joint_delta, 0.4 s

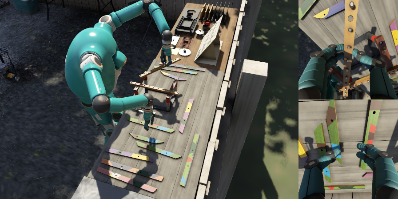R joints 51 86 -60 114 80 -69 -33, 377 -371 811, 0 1 -100, 24 97 1, 38, tips 0 -28 145, 12 27 147, -12 27 147. L joints 115 53 -105 100 -72 66 12, 470 119 942, 0 -1 -100, 62 -78 0, 13, tips 0 16 145, 12 -15 146, -12 -15 146. Torso joints 468. Base. Camera 504 -1520 2134, -7 72 -69, 100 8 -2

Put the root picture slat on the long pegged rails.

R464480457393493577409501t500501500i500500500m500500500 L464430553453478522162487t500470485i500525487m500526487 T501 B500500500
